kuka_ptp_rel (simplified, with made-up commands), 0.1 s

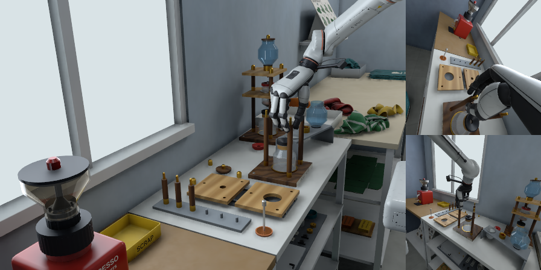R joints 30 8 116 24 70 -129, 515 -105 210, 2 -1 -100, 57 82 0, 23, tips 21 45 177, 34 88 179, 9 88 178, -14 57 94, -30 56 84. Torso joints 531. Base. Camera 121 1099 593, 50 -81 -31, -86 -51 -5

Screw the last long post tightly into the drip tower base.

PTP_REL {A1 -0.24, A2 1.04, A3 -1.46, A4 -1.86, A5 2.26, A6 -2.54}
GRIP(22.4)
